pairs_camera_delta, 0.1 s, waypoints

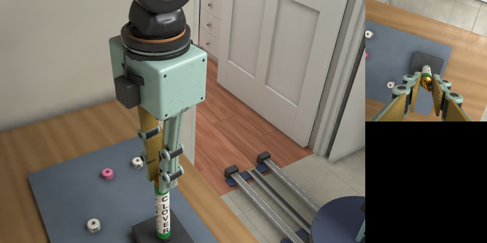R -36 87 648, -1 79 61, 64 48 -61, 24. Base. Camera 1526, 0 -79 -61

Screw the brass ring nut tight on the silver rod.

position x=+0 y=+0 z=+0 rotation rx=+0.1 ry=-0.2 rz=-0.1 grip=+17 | base forward=+0 left=+1 turn_left=+0.0
